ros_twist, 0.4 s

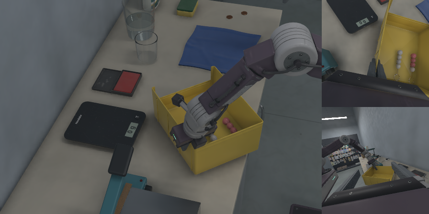R 417 -224 313, 34 94 -7, 94 -34 1, 110. L 553 237 76, 27 -32 -91, -73 -68 2, 3. Camera 289 1208 1209, 23 -68 -70, -96 -29 -4

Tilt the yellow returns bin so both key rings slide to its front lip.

right_twist: {linear: {x: 0.001, y: 0.000, z: 0.000}, angular: {x: 0.00, y: 0.00, z: 0.00}}
right_gripper: {position: 0.110}
left_twist: {linear: {x: 0.010, y: -0.007, z: 0.036}, angular: {x: 0.08, y: 0.15, z: -0.01}}
left_gripper: {position: 0.000}
